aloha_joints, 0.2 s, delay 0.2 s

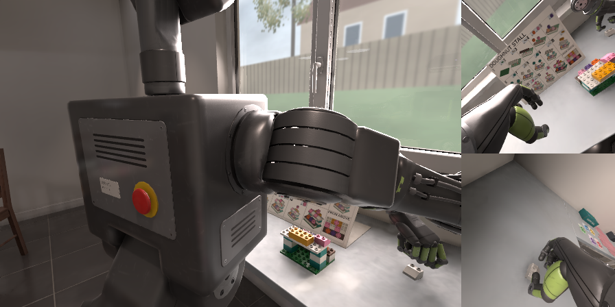R joints 63 39 -76 68 54 -113 151, 487 -386 796, -1 -1 -100, -57 -82 1, 14, tips 18 26 107, 18 68 108, 6 43 74, -10 41 66, -21 39 60. L joints 74 48 -78 134 50 -81 64, 405 104 947, 0 0 -100, -94 34 0, 40, tips 15 -19 125, 24 -74 126, 6 -74 125, -10 -40 66, -21 -39 59. Torso joints 407. Base. Camera -236 -300 1234, 80 56 -22, 56 -82 -3
[1.298, 0.836, -1.359, 2.331, 0.866, -1.413, 1.125, 0.42, 0.015, -0.019, 0.125, 0.024, -0.074, 0.126, 0.006, -0.074, 0.125, -0.010, -0.040, 0.066, -0.021, -0.039, 0.059, 1.098, 0.689, -1.319, 1.187, 0.946, -1.966, 2.631, 0.15, 0.018, 0.026, 0.107, 0.018, 0.068, 0.108, 0.006, 0.043, 0.074, -0.010, 0.041, 0.066, -0.021, 0.039, 0.060, 0.407, 0.000, 0.000, 0.000]

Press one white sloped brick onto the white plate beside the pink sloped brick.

[1.298, 0.836, -1.359, 2.331, 0.866, -1.413, 1.125, 0.42, 0.015, -0.019, 0.125, 0.024, -0.074, 0.126, 0.006, -0.074, 0.125, -0.010, -0.040, 0.066, -0.021, -0.039, 0.059, 1.067, 0.674, -1.317, 1.164, 0.934, -1.925, 2.639, 0.15, 0.018, 0.026, 0.107, 0.018, 0.068, 0.108, 0.006, 0.043, 0.074, -0.010, 0.041, 0.066, -0.021, 0.039, 0.060, 0.407, 0.000, 0.000, 0.000]
